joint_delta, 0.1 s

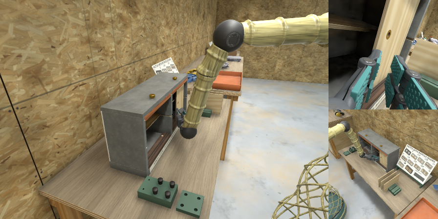R joints 92 -11 -9 82 87 79 -10, 781 -405 124, 27 -96 -2, -96 -27 0, 18. Torso joints 796. Base. Camera 700 655 632, 15 -90 -42, -99 -16 -1

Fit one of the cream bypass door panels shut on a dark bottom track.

R504513482538465481541500 B500500500
